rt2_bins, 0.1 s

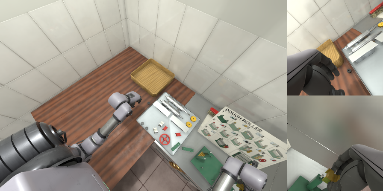R 455 -460 175, 0 0 -100, -13 -99 0, 18, tips 15 31 124, 22 63 125, 5 64 125, -12 58 121, -31 59 110. L 390 288 216, 0 0 -100, -100 0 0, 31, tips 15 -24 125, 23 -70 126, 5 -70 125, -13 -70 121, -33 -71 109. Base. Head 43 63. Camera 206 43 939, 33 31 -89, 68 -73 0

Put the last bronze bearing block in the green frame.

0 128 128 128 128 128 128 246 128 128 128 128 128 128 128 128 128 128 128 128 128 128 128 128 128 128 128 128 128 173 128 128 128 128 128 128 128 128 128 128 128 128 128 128 128 128 126 127 128 128
